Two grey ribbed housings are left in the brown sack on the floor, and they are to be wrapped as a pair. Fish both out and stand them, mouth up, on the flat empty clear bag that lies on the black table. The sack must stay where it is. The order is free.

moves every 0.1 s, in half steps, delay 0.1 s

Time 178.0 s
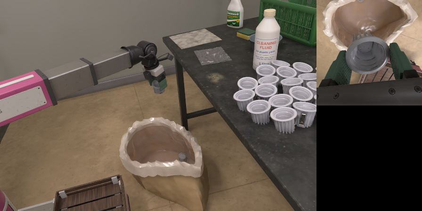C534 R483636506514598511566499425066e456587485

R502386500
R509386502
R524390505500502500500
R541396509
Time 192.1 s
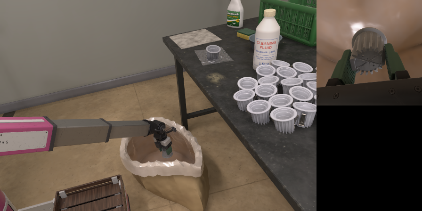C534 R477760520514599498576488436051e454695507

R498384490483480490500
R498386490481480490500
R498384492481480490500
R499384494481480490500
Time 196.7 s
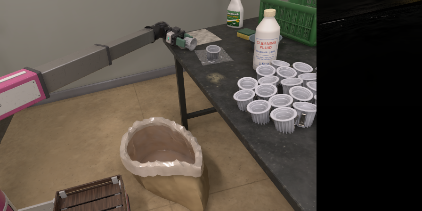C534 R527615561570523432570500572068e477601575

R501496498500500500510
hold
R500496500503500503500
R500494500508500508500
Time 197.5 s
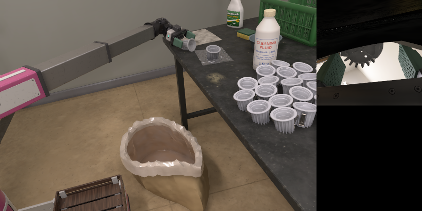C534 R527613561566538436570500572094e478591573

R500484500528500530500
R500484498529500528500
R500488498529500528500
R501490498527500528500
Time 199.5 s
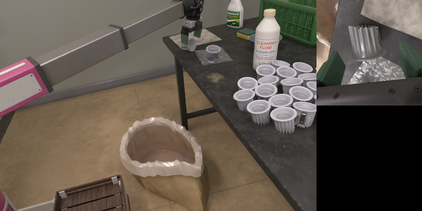C534 R530611557482597518570500572094e519565533

R503496495511500512500
hold
hold
hold
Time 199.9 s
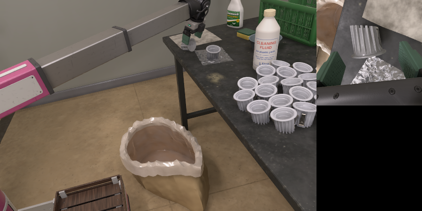C534 R530611557476594524570500572094e522565530

R498510500500498500500
R496522499
R494532499500498500500
R494536499500498500500
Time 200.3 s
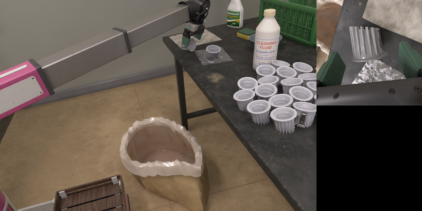C534 R530615557475594524569500572094e521569530

R494534499500496500500
R496526499
R498512499
hold
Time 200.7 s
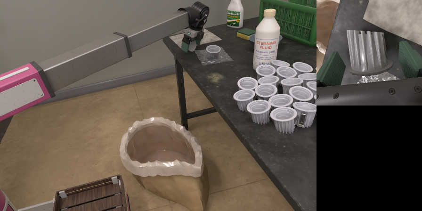C534 R528621557475594523568500574094e520575531

hold
R501498498500500500468
hold
hold
R500496500
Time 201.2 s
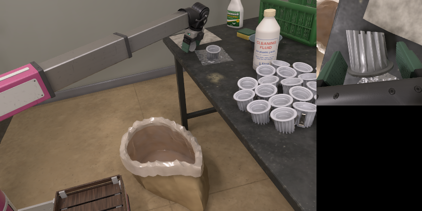C534 R528621557475594523568500574067e520575531

R500496500500500500491
R501492498495500495500
R503488495489498490500
R503482495482498484500
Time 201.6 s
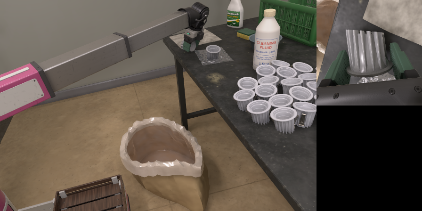C534 R529621557477595521568500574067e519573532

R504478493476498479500
R506474492474498475500
R506472492471496474500
R508476490471496474500
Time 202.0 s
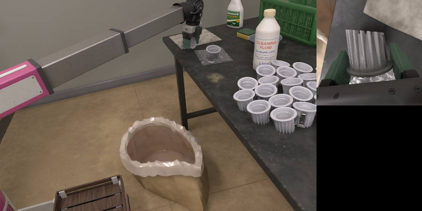C534 R530616556492600504566503575067e513567539

R511480487472498476500
R514482482472498476500
R516484482471496474500
R519488477471496474500
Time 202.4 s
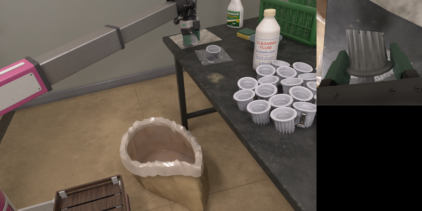C534 R532613553510598483565507575067e507565546

R523492474471498474500
R523492474472498476500
R523492474472496476500
R523490476470496476500
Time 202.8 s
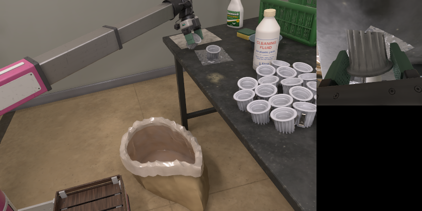C534 R536611549527589464565510575067e504568550

R521490476469498474500
R521492476469498474500
R521492475472498476500
R521496476472498476500
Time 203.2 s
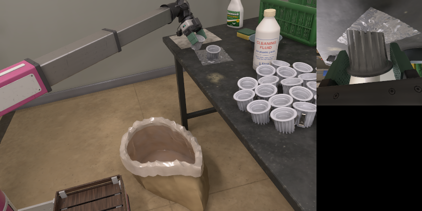C534 R541610544543573447566515574067e501575553

R519504477470498476500
R516512480470498476500
R513514485473498480500
R510514489480498484500
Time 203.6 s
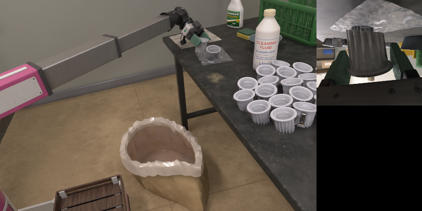C534 R544612540554552434568519571067e499586555

R508512492487498489500
R505504495492500494500
hold
R500498498
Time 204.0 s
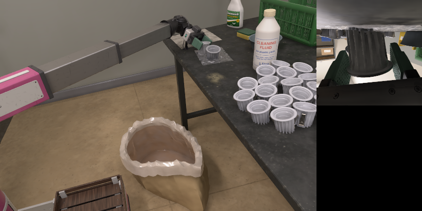C534 R546614538558542430569521570067e499591555

hold
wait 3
R501496496
hold
hold
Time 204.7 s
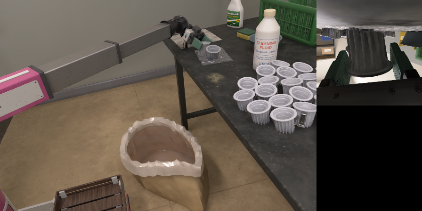C534 R546614538558542430569521570067e499591555

hold
R504498499
R507500503502500500500
R511500504
R511498504
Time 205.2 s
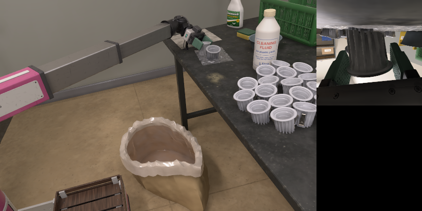C534 R547614539558542430569520570067e500591555

R511498504
R511498504
R511500502
R506502499
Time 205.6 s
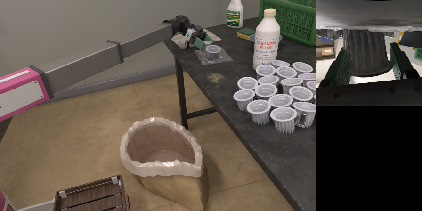C534 R549614540558542430569520570067e503592556

R501504498
R500504498
hold
R500500500
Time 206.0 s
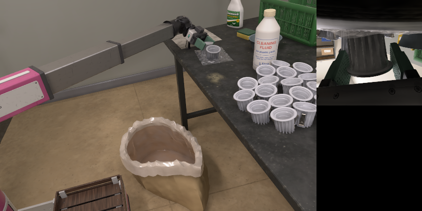C534 R549616540558542430569520570067e503593556

R500498498
hold
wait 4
R502498500500500500527
hold
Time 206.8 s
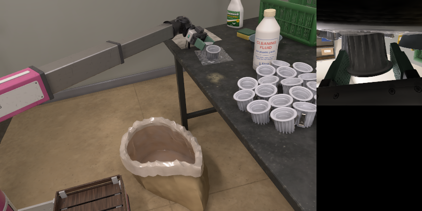C534 R549616540558542430569520570067e503593556

hold
hold
hold
hold
R496492501
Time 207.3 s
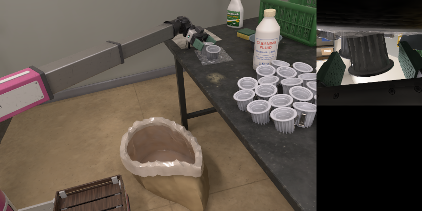C534 R549616540558542430569520570094e503593556

R488480511
R479462524502500500500
R465444535504500501500
R456432533509498504500
